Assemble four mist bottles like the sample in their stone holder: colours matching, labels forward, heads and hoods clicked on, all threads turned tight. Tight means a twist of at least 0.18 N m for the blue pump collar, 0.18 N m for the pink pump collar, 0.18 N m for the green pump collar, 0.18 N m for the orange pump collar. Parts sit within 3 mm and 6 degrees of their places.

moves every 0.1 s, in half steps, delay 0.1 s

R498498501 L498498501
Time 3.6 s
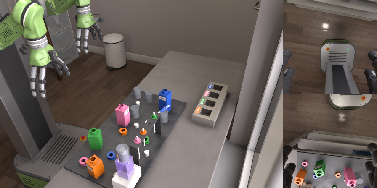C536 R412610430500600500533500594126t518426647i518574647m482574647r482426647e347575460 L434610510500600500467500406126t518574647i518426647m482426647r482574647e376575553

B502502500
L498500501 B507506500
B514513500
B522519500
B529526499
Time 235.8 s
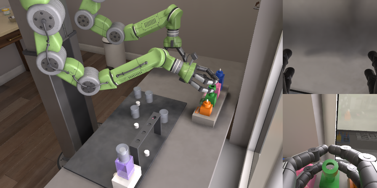C536 R566635449588536468466499406000t518490643i518505642m482520647r482480646e437630459 L532653528497599483599500483126t518574647i518426647m482426647r482574647e461614548

R498516501
R497512499
R497508499
R497506499
R497506499
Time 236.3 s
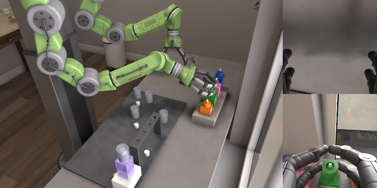C536 R566639449588536468466499406000t518490643i518505642m482520647r482480646e436630459 L533653528497599483599500483126t518574647i518426647m482426647r482574647e461614548

R497504499
R497504499
hold
R498500501
hold
Rm500484494
R497500499502498499500t500496501i500505501m500489496r500511496
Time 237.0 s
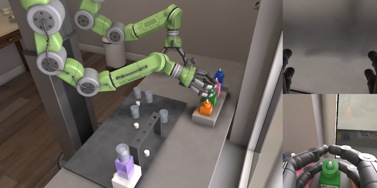C536 R566640449588536468466499406000t518490643i518505642m482520647r482480646e436631459 L532653528497599483599500483126t518574647i518426647m482426647r482574647e461614548

Rt500490503i500514504m500498499r500501499
Rt500485503i500519505m500504500r500495500
Ri500516504m500505500r500494500
Rm500505500r500494501
R500498500500500504500m500503500r500497500
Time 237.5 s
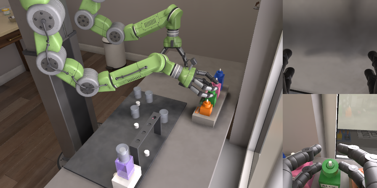C536 R566640449588536469467500406029t518477646i518522646m482523647r482477646e435631459 L532653528497599483599500483126t518574647i518426647m482426647r482574647e461614548

R503500496511496535500m500501500r500499500
R506502495523492567500r500501500
R508500498528488587500m500499500
R504504500528486591500t500502500i500497500m500497500r500503500
R501500502524486587500t500504500i500494500m500495500r500505500
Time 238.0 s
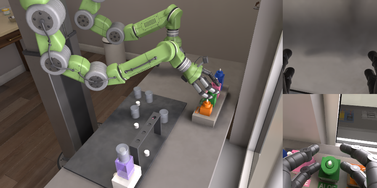C536 R567642448569570479471499404034t518475646i518525647m482526647r482474647e450621458 L532653528497599483599500483126t518574647i518426647m482426647r482574647e461614548

R498498501521488581500t500504500m500495500r500505500
R497496499517488572500t500504500m500495500r500504500
R496494497513488561500t500503499i500495498m500495498r500506498
R493496499509488545500t500505499i500492497m500491497r500510497
R494494501505488522500t500506498i500490497m500490497r500510497
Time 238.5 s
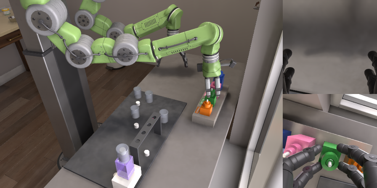C536 R566644449510599498483500401022t518480646i518519646m482520646r482480646e483590454 L533653528497599483599500483126t518574647i518426647m482426647r482574647e461614548

R496496500501490506500t500499501i500501501m500502501r500499501
R497496499500494500500t500502501i500500502m500500502r500501502
R497498499i500500502m500500502
Rt500504501i500497501r500503501
Rt500504500i500496500m500496500r500505500
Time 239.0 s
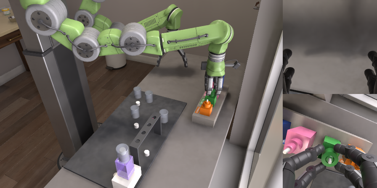C536 R565643449500600500490500400013t518485646i518514646m482515646r482485646e488582453 L532653528497599483599500483126t518574647i518426647m482426647r482574647e461614548

Rt500505500m500496500
Rt500504499i500494498m500495499r500506498
Rt500508497i500487495m500488495r500512495
Rt500510495i500483492m500484492r500516492
R495498498i500486494m500486494
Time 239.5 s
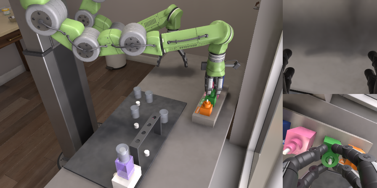C536 R565643449500600500490500400003t518490646i518509646m482510646r482490646e488583453 L533653528497599483599500483126t518574647i518426647m482426647r482574647e461614548

Rt500509496i500487494r500514494
hold
R497496499
hold
hold
R497498499500548500500
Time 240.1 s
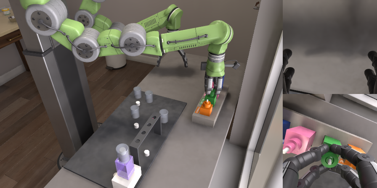C536 R565643449500600500490500400000t519491645i518508645m482508645r482492645e488583453 L533653528497599483599500483126t518574647i518426647m482426647r482574647e461614548

R497498499500596500500
R497498499500618500500t499509496i500486494m500487494r500514494
R497498499500618500500t499510495i500485493m500485493r500515493
R497498499499620498500
R496498500499620498500
